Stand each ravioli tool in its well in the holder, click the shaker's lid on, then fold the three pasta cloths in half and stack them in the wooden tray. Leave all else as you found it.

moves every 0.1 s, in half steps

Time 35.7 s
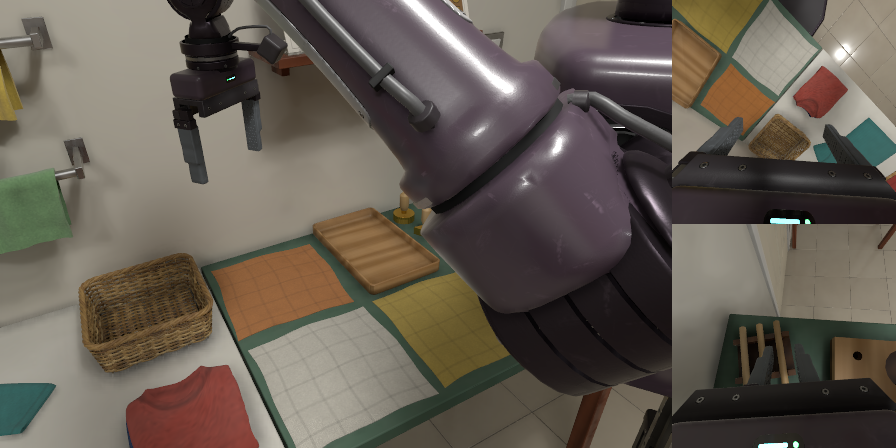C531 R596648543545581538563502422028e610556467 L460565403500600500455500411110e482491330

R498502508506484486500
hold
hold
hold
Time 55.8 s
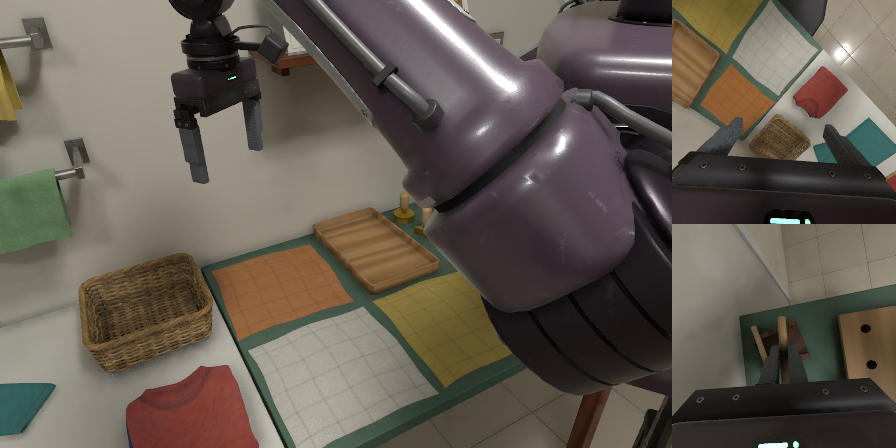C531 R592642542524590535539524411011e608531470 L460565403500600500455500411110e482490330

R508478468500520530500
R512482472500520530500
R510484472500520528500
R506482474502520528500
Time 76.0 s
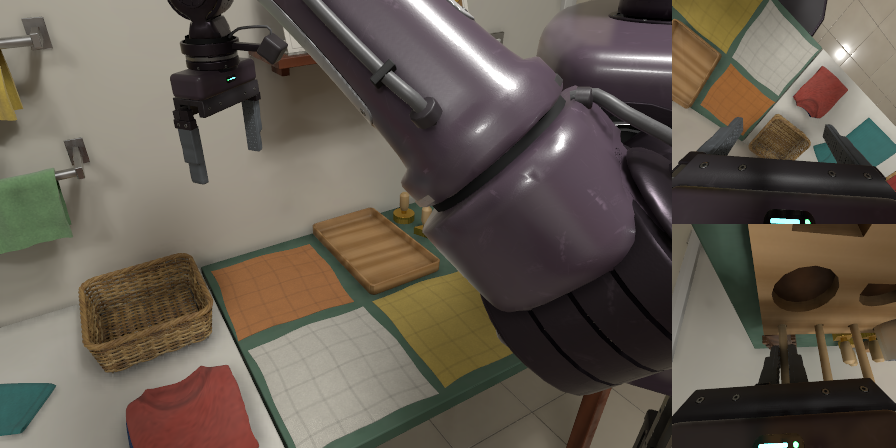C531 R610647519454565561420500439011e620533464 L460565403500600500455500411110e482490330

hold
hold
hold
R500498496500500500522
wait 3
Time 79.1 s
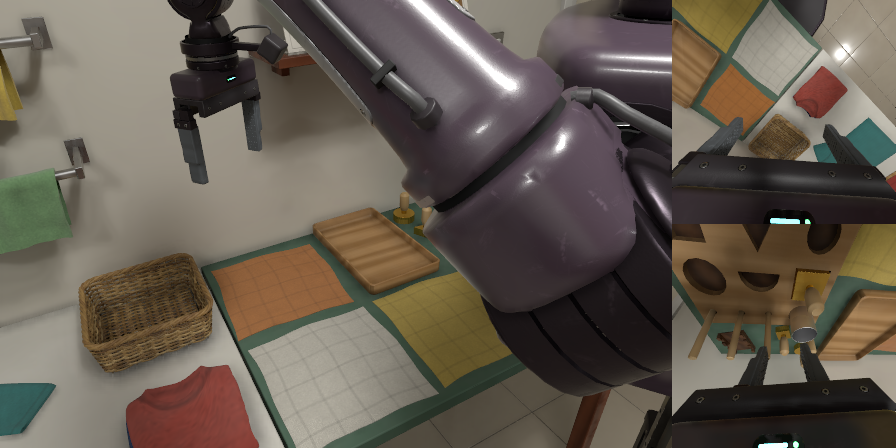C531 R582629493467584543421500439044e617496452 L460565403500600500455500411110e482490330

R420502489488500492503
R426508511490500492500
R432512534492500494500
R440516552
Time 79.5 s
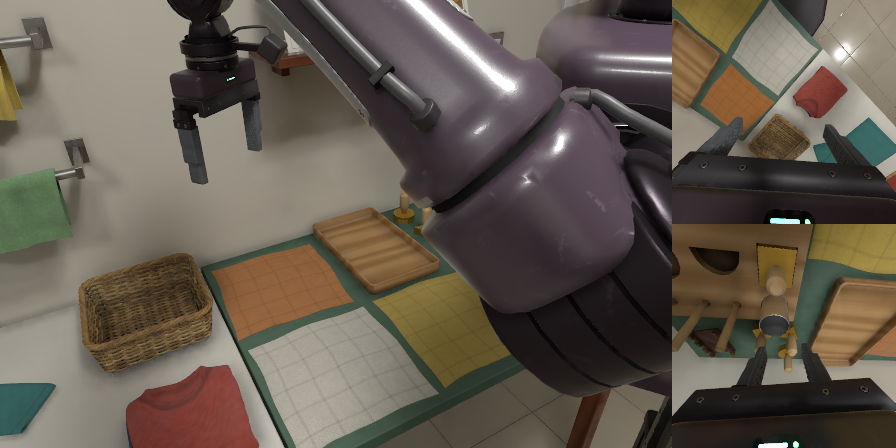C531 R565631496472589537421500439047e616501456 L460565403500600500455500411110e482490330

R448518560496500498500
R450518562496500496500
R450516562
R450516562498500498500
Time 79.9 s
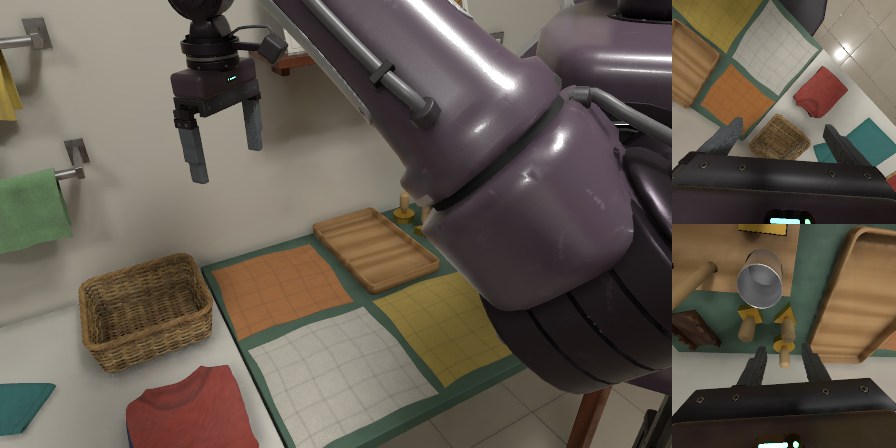C531 R554635509474590534421500439047e615514463 L460565403500600500455500411110e482490330

R450518562496500498500
R454524562498500498500
R460528562
R472526550
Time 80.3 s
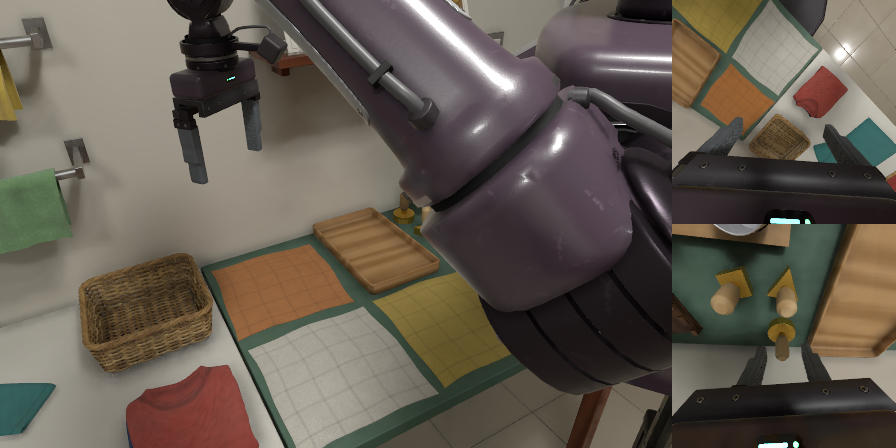C531 R542641525475591532421500439047e613535468 L460565403500600500455500411110e482490330

R482520532
R492510514
hold
R502496496500500500500
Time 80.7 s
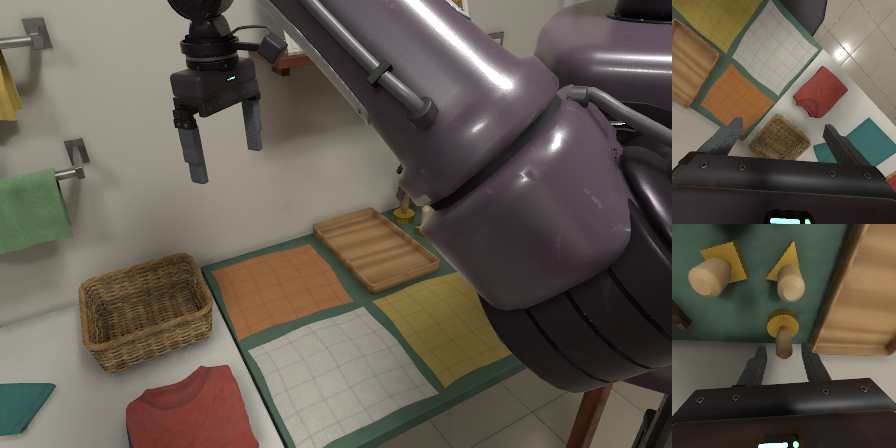C531 R540644530475591532421500439047e611543469 L460565403500600500455500411110e482490329

hold
hold
hold
R500506500
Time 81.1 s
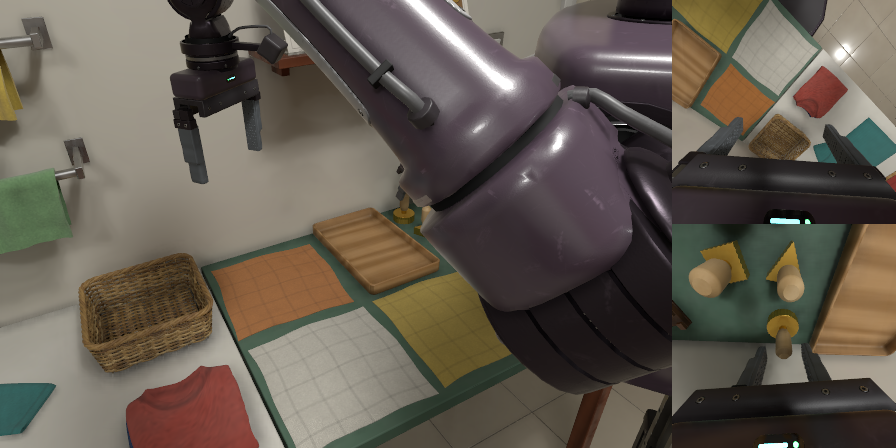C531 R540644530475591532421500439047e611544469 L460565403500600500455500411110e482490330

R496518504
R494530508
R494536510
R494532508
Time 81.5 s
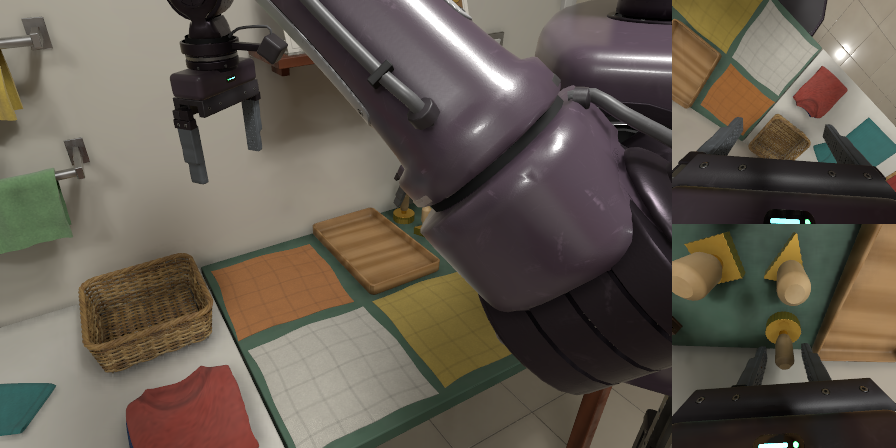C531 R538651532475591532421500439047e609551469 L460565403500600500455500411110e482490330

R496522504
R498508502502500500500
R500500498
hold
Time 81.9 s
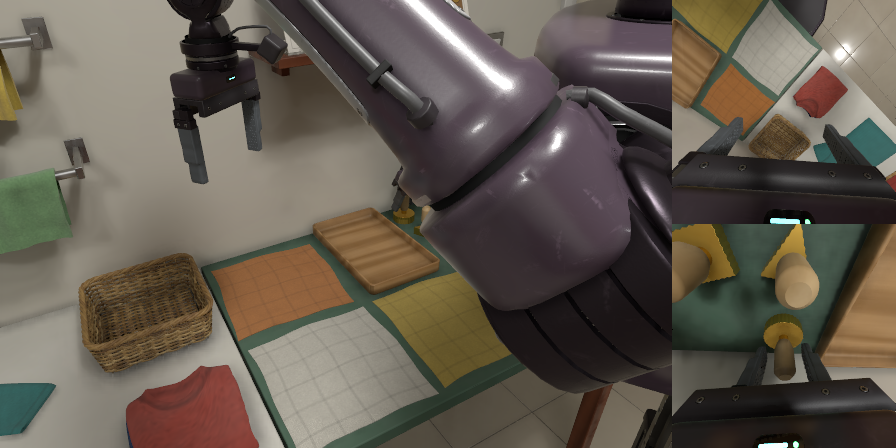C531 R537654533475591532421500439047e607555469 L460565403500600500455500411110e482490329

hold
R502496498500500500460
R502496498500500500460
R500496498500500500460
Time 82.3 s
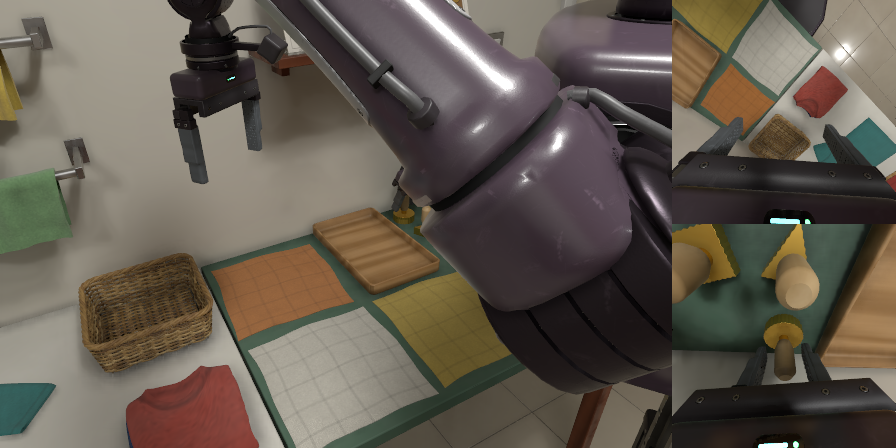C531 R537654533475591532421500439047e607555469 L460565403500600500455500411110e482490330

hold
R502498496
R502498496500500500467
hold
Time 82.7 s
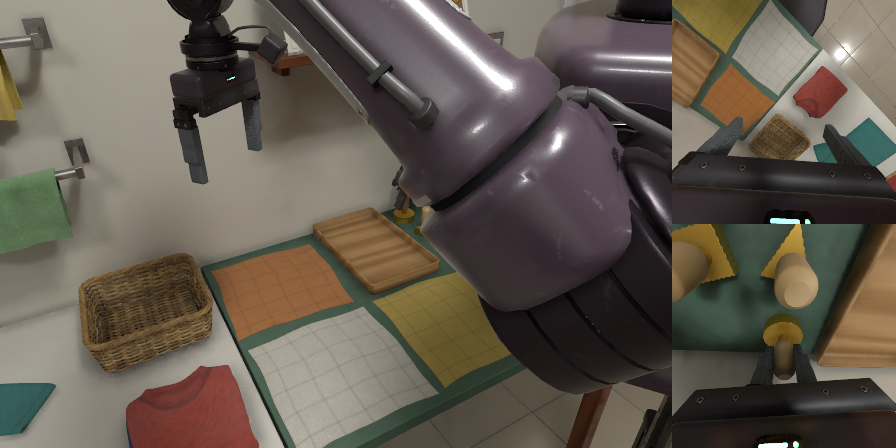C531 R537654533475591532421500439024e607555469 L460565403500600500455500411110e482490329

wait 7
R504498496
hold
hold
hold
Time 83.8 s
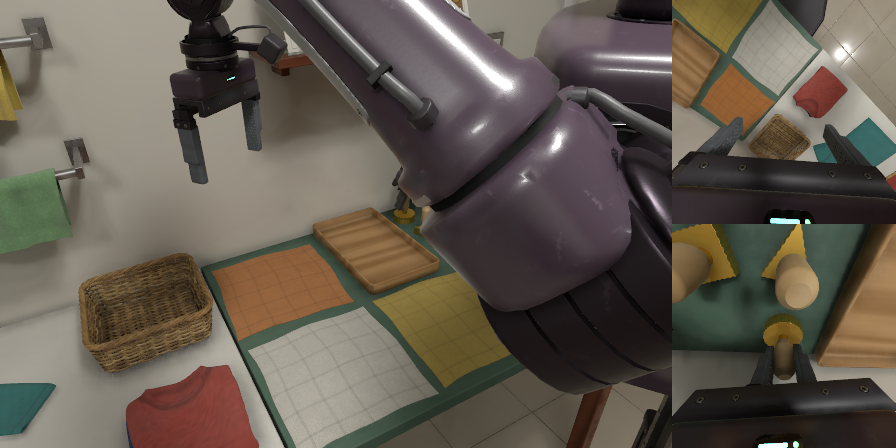C531 R537654533475591532421500438024e607555469 L460565403500600500455500411110e482490330

R502480496
R502460494
R496436486
R490426472
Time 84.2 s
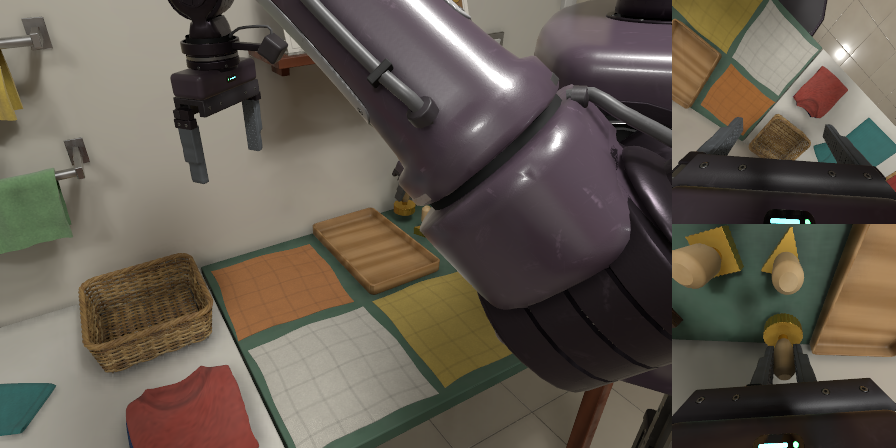C531 R537645531475591532421500439024e609549469 L460565403500600500455500411110e482490329

R484430456
R480442442
R490452434
R506458430
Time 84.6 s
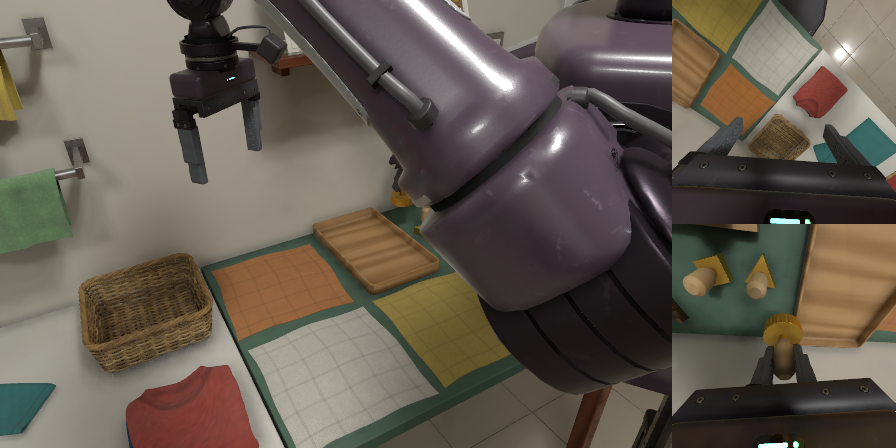C531 R534633519475591532421500439024e612536469 L460565403500600500455500411110e482490330

R530468430
R548478432500500500500
R556482434
R556482436
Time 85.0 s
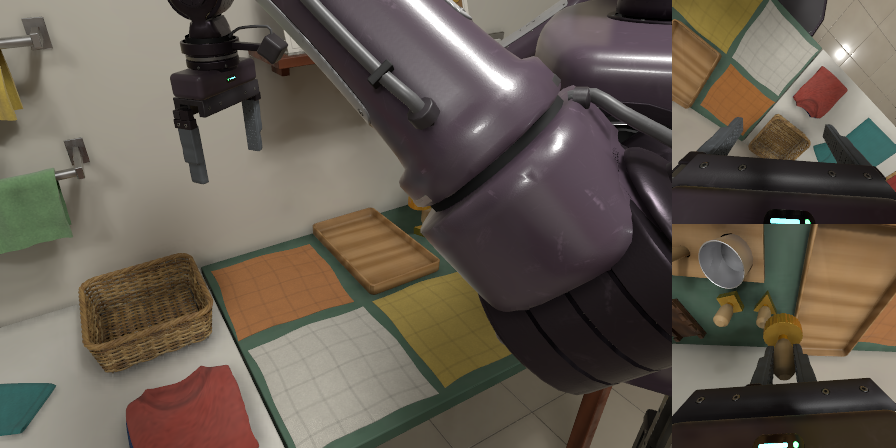C531 R543629506475591533421501439024e615516464 L460565403500600500455500411110e482490330

R556484436
R556484436e504438466
R560484440e504440464
R564486446e506448462
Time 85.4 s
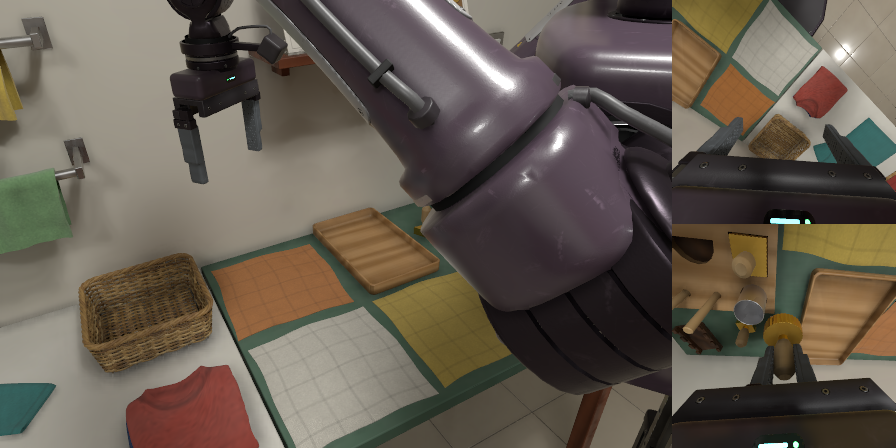C531 R557625491475591533421501439024e617501455 L460565403500600500455500411110e482490330

R570490460e506456462
R578494475e506462466
R582496487e504470470
R584498493
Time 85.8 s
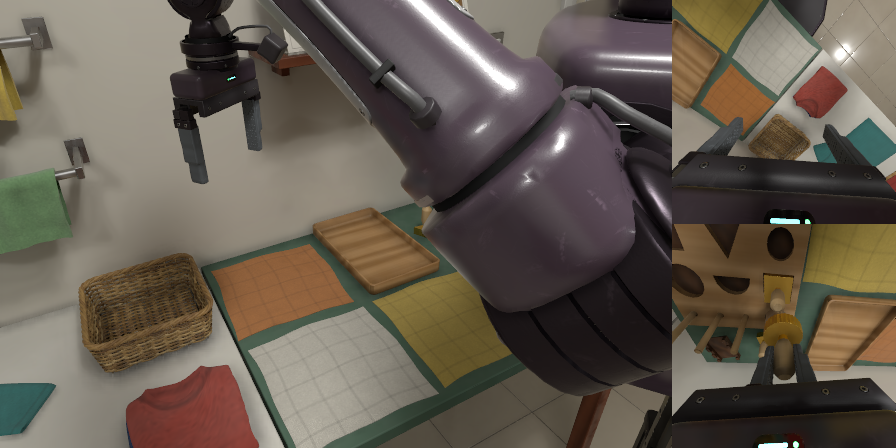C531 R575624487475591532421500439024e618492447 L460565403500600500455500411110e482490330

R584502499
R582504505
R580512517
R578516529
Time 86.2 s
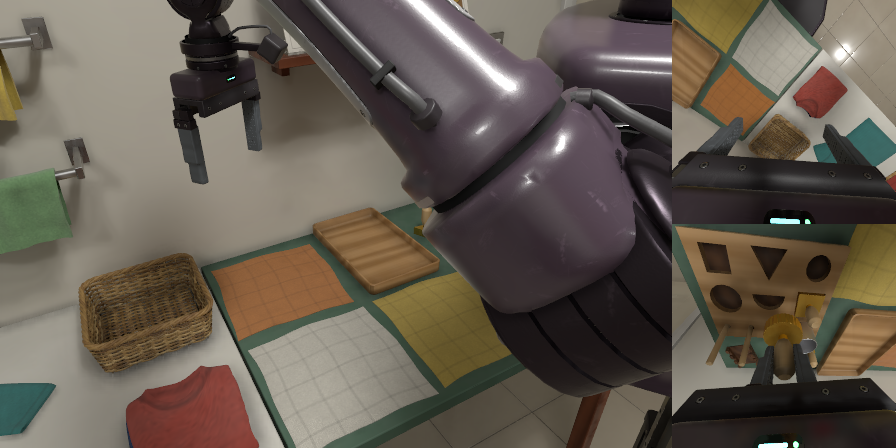C531 R592626490475591532421500439024e620490444 L460565403500600500455500411110e482490330

R574520533
R572522534
R572522534
R568524532
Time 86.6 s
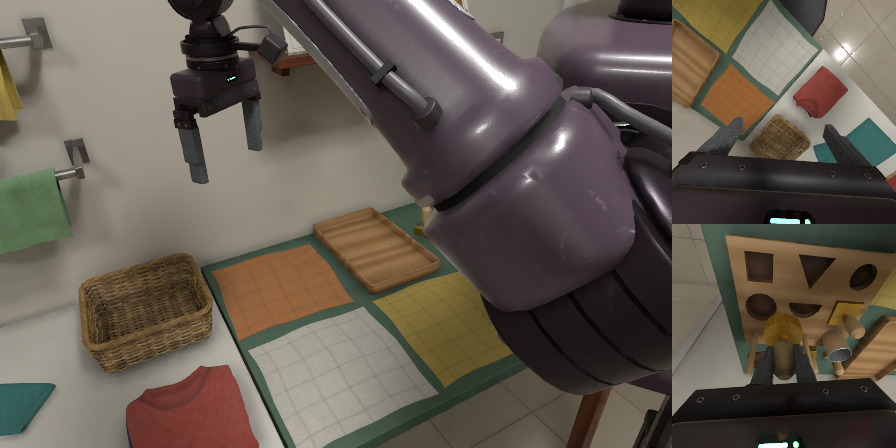C531 R608632498475591532421500439024e622496448 L460565403500600500455500411110e482490330

R554540528
R538554520
R518554510
R504542504
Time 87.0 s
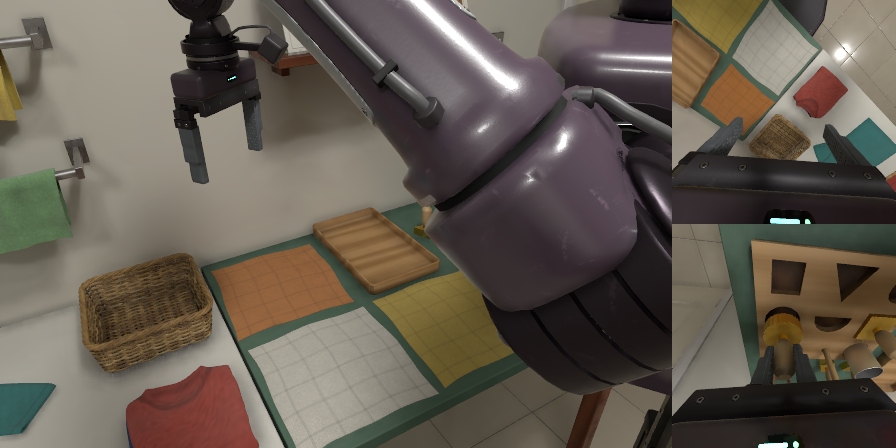C531 R615643502475591532421500439024e624507454 L460565403500600500455500411110e482490330

R500520498
hold
R502496496
hold
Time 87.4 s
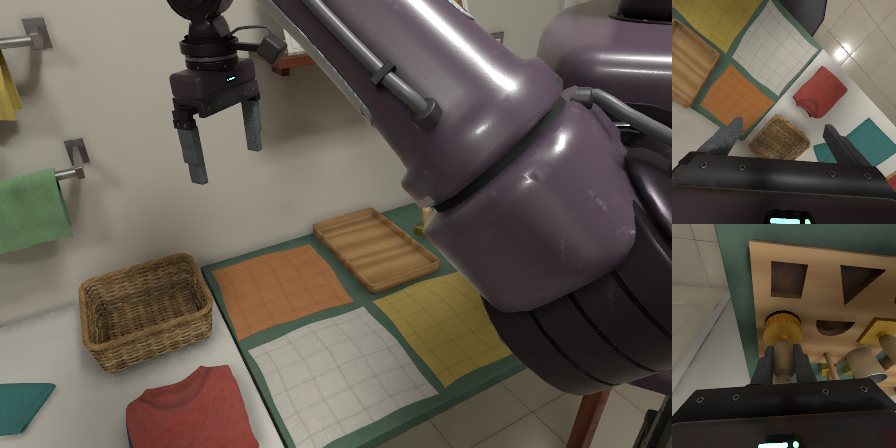C531 R615645502475591532421501439024e624509455 L460565403500600500455500411110e482490330

hold
hold
R500498498
hold
R498498498
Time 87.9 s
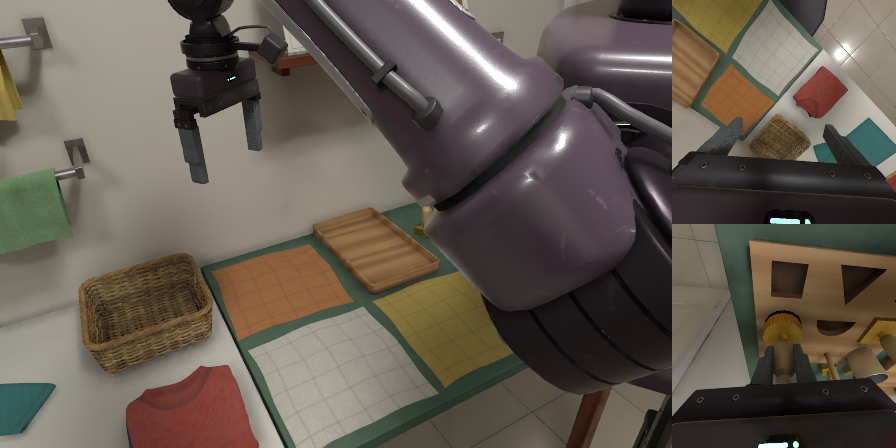C531 R615645503475591532421500439024e624510455 L460565403500600500455500411110e482490330

hold
hold
hold
R502500498
R502504498
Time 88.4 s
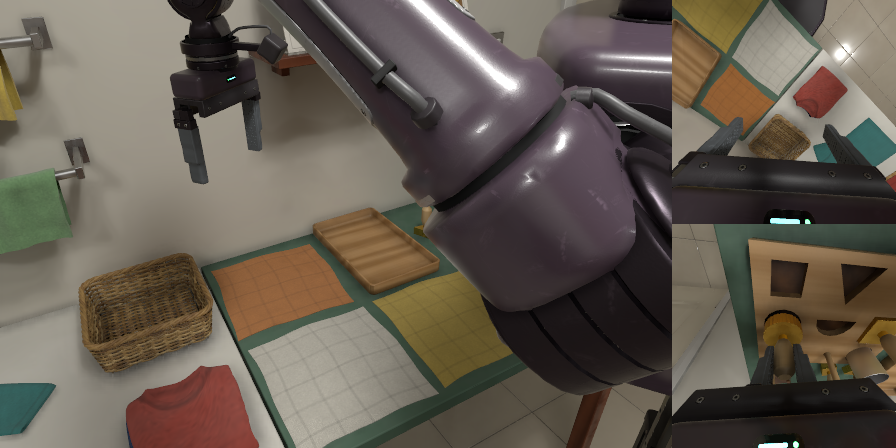C531 R615645503475591532421500439024e624510456 L460565403500600500455500411110e482490330

R500506498
R500506498
R502506498
R502506496
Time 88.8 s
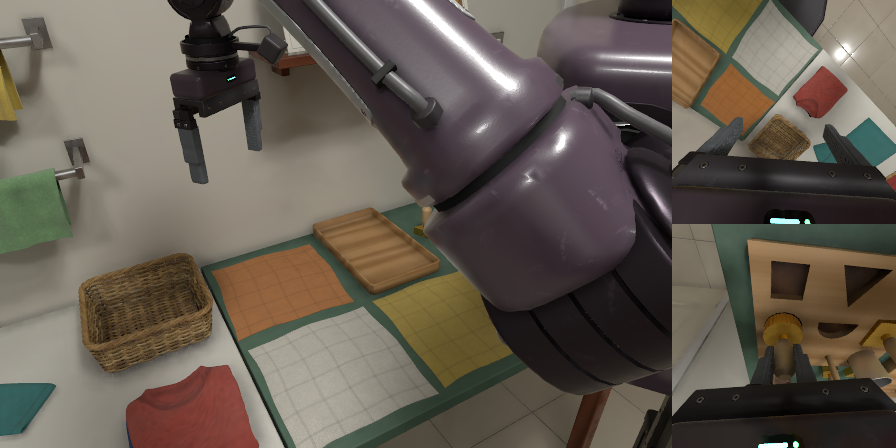C531 R615647503475591532421500439024e624512456 L460565403500600500455500411110e482490330

R500506496
R500506496
R500508498
R502506498
